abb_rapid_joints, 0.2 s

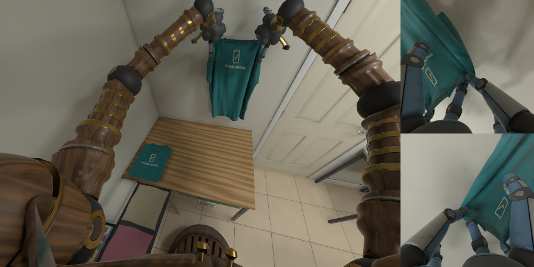R joints 29 95 -71 73 51 -61 -51, 1051 -158 1645, 86 9 -50, -12 99 -3, 0, tips 0 -10 182, 115 0 177, -1 8 183, -129 0 171. L joints 21 90 -63 68 46 -64 -57, 1060 90 1643, 85 -15 -50, 19 98 3, 0, tips 0 9 183, 115 0 177, -1 -10 184, -115 0 177. Torso joints 625. Base. Head 11 49. Camera 119 14 1866, 64 12 -76, 18 -98 0
T_ROB_R: MoveAbsJ [29.2,94.6,-70.7,72.5,51.1,-61.2,-50.7], vmax, fine, tool0;
T_ROB_R: g_MoveTo 0.0;
T_ROB_R: Set_thumb [0.0,-9.6,181.5];
T_ROB_R: Set_index [115.2,0.1,177.0];
T_ROB_R: Set_middle [-1.0,7.6,182.5];
T_ROB_R: Set_ring [-129.0,0.0,171.1];
T_ROB_L: MoveAbsJ [21.1,90.2,-62.9,67.8,46.1,-64.1,-56.9], vmax, fine, tool0;
T_ROB_L: g_MoveTo 0.0;
T_ROB_L: Set_thumb [0.0,9.0,182.9];
T_ROB_L: Set_index [115.2,-0.1,177.0];
T_ROB_L: Set_middle [-1.0,-9.6,183.6];
T_ROB_L: Set_ring [-115.3,-0.1,176.7];
Set_torso [624.7];
Set_base [0.0,0.0,0.0];
Set_head [10.6,49.0];

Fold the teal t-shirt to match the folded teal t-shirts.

T_ROB_R: MoveAbsJ [29.2,95.1,-71.0,72.4,51.5,-61.1,-50.6], vmax, fine, tool0;
T_ROB_R: Set_thumb [0.0,12.2,168.2];
T_ROB_R: Set_index [115.2,0.0,177.0];
T_ROB_R: Set_middle [0.0,-24.1,164.1];
T_ROB_R: Set_ring [-129.2,0.0,171.0];
T_ROB_L: MoveAbsJ [21.1,90.6,-63.1,67.9,46.3,-64.2,-56.8], vmax, fine, tool0;
T_ROB_L: Set_thumb [0.0,-15.0,169.3];
T_ROB_L: Set_index [115.5,-0.1,177.0];
T_ROB_L: Set_middle [-0.3,22.6,164.8];
T_ROB_L: Set_ring [-115.1,-0.1,176.8];
Set_torso [617.5];
Set_base [0.1,-0.1,0.0];
